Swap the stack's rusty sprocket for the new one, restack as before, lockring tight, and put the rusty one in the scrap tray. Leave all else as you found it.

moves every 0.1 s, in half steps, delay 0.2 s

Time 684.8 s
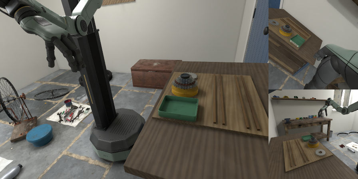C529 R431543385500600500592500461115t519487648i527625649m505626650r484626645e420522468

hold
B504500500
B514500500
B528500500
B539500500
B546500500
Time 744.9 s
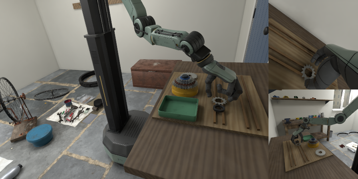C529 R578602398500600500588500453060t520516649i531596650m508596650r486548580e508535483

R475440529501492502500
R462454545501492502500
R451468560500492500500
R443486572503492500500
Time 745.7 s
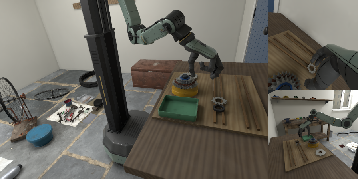C529 R562582416501600499593499464060t520516649i531596650m508596650r486548580e497547498

R462504548503496500500
R478504526
hold
hold
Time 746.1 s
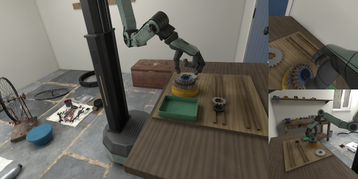C529 R551583430501600499595499468060t520516649i531596650m508596650r486548580e490553511

hold
R501512502501500502500
R501524502
R501528502
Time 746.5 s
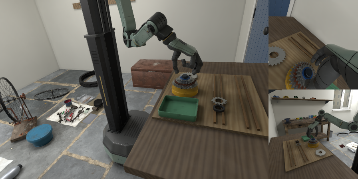C529 R550583431501600500595499469060t520516649i531596650m508596650r486548580e489554511

R500526500
R500516500
hold
Rt500501500
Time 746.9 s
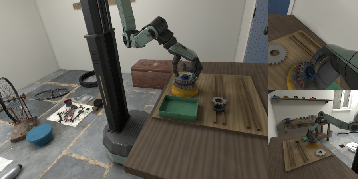C529 R550589431500600500595500469060t520516649i531596650m508596650r486548580e489554513

hold
Rt500503500i500498500m500499500
Rt500506500i500495500m500495500
Rt500509500i500492500m500492500
Rt500511500i500490500m500490500
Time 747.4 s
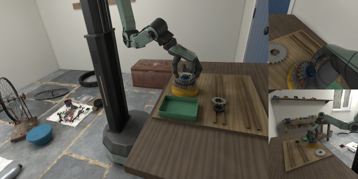C529 R550589431500600500595500469059t520517649i531595650m508595650r486548580e489554513

Rt500501500i500499500m501500500
Rt500504499i499500500m500498499r500500499
Rt501508498i499498499m500497498r500500496
Rt501509499m500496499
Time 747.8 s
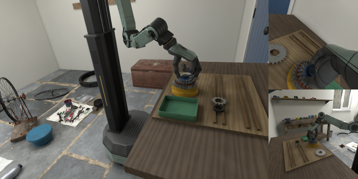C529 R550589431500600500595500469046t519523649i531588650m508589650r486548580e489554513

Rr500500496
Rr500500497
Rr500500497
Rr500501497
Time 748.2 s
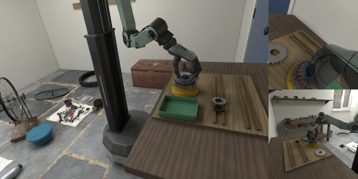C529 R550589431500600500595500469046t520524649i530589650m508590650r486548575e489554513

hold
Rr500501497
Rt501514497i500494499m500493498r500501497
Rt501516497i499493499m500492498
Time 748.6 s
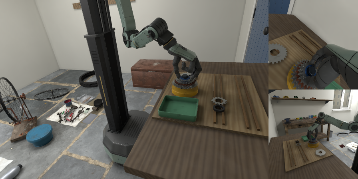C529 R550589431500600500595500469046t520524649i530589650m508590650r486549572e489554513

R500498500r500501498
R500492500r500502499
R500488500
R500486500r500501499
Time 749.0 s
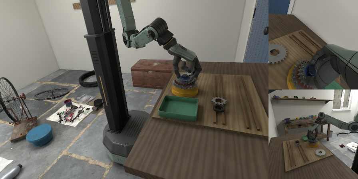C529 R550589431500600500595500469046t520524649i530589650m508590650r486550569e489554513

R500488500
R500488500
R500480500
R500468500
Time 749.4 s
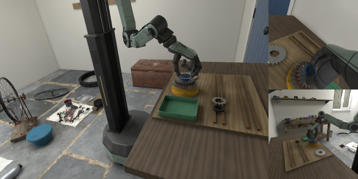C529 R550586431500600500595500469046t520524649i530589650m508590650r486552567e489554512

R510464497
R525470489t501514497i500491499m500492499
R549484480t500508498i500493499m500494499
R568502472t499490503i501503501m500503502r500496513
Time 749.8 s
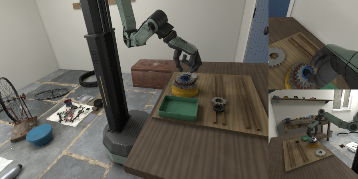C529 R551580431500600500595500469026t521538646i530583649m508583648r486552567e490553510

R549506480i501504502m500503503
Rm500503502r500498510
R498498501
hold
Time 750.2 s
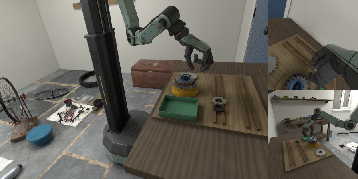C529 R562579426499600501595501469029t520534648i530582649m508582650r487548577e496550503

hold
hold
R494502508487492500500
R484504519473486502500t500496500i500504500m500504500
